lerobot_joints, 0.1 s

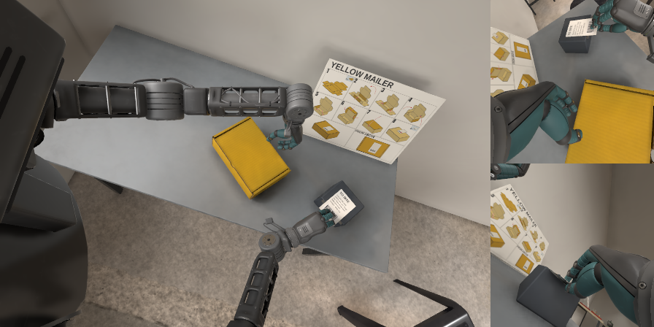R joints 47 33 -82 69 111 52 -51, 726 -198 80, 89 -3 -45, 45 12 88, 0, tips 15 39 124, 24 54 126, 6 53 126, -10 40 66. L joints 62 1 -36 46 33 -94 -5, 648 91 133, -43 25 -87, -74 44 50, 36, tips 15 -21 124, 24 -72 125, 6 -72 125, -10 -40 66. Torso joints 309. Base. Camera 310 -165 913, 25 26 -93, 91 -38 14
{"right_j1.pos": 47.1, "right_j2.pos": 32.8, "right_j3.pos": -81.9, "right_j4.pos": 69.0, "right_j5.pos": 110.9, "right_j6.pos": 51.9, "right_j7.pos": -51.2, "right_grip.pos": 0, "right_thumb_x.pos": 15.3, "right_thumb_y.pos": 38.8, "right_thumb_z.pos": 124.5, "right_index_x.pos": 24.3, "right_index_y.pos": 53.8, "right_index_z.pos": 126.4, "right_middle_x.pos": 6.4, "right_middle_y.pos": 52.5, "right_middle_z.pos": 125.6, "right_ring_x.pos": -10.0, "right_ring_y.pos": 40.2, "right_ring_z.pos": 66.0, "left_j1.pos": 62.0, "left_j2.pos": 0.8, "left_j3.pos": -35.9, "left_j4.pos": 46.3, "left_j5.pos": 33.2, "left_j6.pos": -94.1, "left_j7.pos": -5.3, "left_grip.pos": 38, "left_thumb_x.pos": 15.0, "left_thumb_y.pos": -21.3, "left_thumb_z.pos": 124.1, "left_index_x.pos": 23.9, "left_index_y.pos": -72.4, "left_index_z.pos": 125.0, "left_middle_x.pos": 5.9, "left_middle_y.pos": -72.4, "left_middle_z.pos": 125.3, "left_ring_x.pos": -9.9, "left_ring_y.pos": -40.3, "left_ring_z.pos": 65.9, "t1.pos": 309.3, "forward.pos": 0.0, "left.pos": 0.0, "turn_left.pos": 0.0}

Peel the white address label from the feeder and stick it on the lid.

{"right_j1.pos": 47.1, "right_j2.pos": 32.8, "right_j3.pos": -81.9, "right_j4.pos": 69.0, "right_j5.pos": 111.0, "right_j6.pos": 51.8, "right_j7.pos": -51.3, "right_grip.pos": 0, "right_thumb_x.pos": 20.3, "right_thumb_y.pos": 75.3, "right_thumb_z.pos": 103.0, "right_index_x.pos": 17.9, "right_index_y.pos": 30.2, "right_index_z.pos": 114.8, "right_middle_x.pos": 4.4, "right_middle_y.pos": 33.9, "right_middle_z.pos": 113.5, "right_ring_x.pos": -10.0, "right_ring_y.pos": 40.2, "right_ring_z.pos": 63.0, "left_j1.pos": 61.8, "left_j2.pos": 0.9, "left_j3.pos": -35.9, "left_j4.pos": 46.7, "left_j5.pos": 33.2, "left_j6.pos": -94.2, "left_j7.pos": -5.3, "left_grip.pos": 38, "left_thumb_x.pos": 15.1, "left_thumb_y.pos": -21.1, "left_thumb_z.pos": 124.1, "left_index_x.pos": 24.0, "left_index_y.pos": -72.6, "left_index_z.pos": 125.0, "left_middle_x.pos": 5.9, "left_middle_y.pos": -72.4, "left_middle_z.pos": 124.7, "left_ring_x.pos": -9.9, "left_ring_y.pos": -40.3, "left_ring_z.pos": 66.0, "t1.pos": 309.2, "forward.pos": 0.0, "left.pos": 0.1, "turn_left.pos": 0.0}
